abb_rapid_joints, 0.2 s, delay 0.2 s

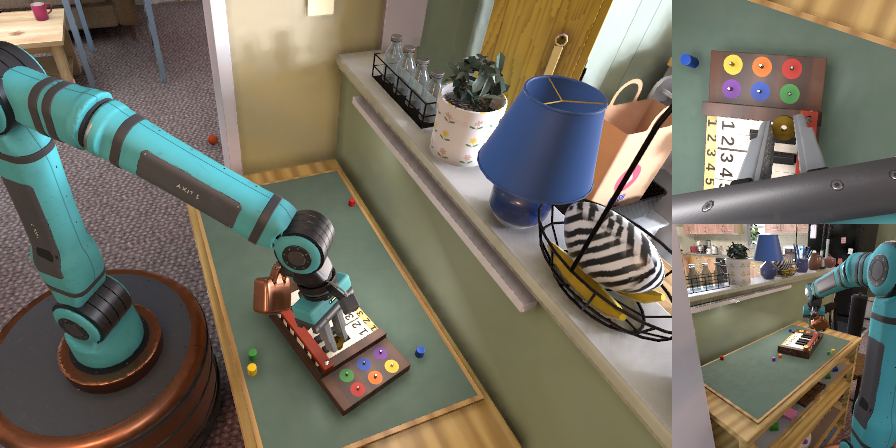R joints 0 -2 113 -8 49 -157, 692 -24 107, 33 -11 -94, -32 -95 0, 22. Camera 805 -502 863, -19 70 -68, 95 31 5
MoveAbsJ [-0.1,-1.6,113.3,-8.4,49.3,-157.0], vmax, fine, tool0;
g_MoveTo 21.8;

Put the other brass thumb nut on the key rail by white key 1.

MoveAbsJ [2.6,-2.0,115.3,-7.8,47.7,-159.8], vmax, fine, tool0;
g_MoveTo 15.9;
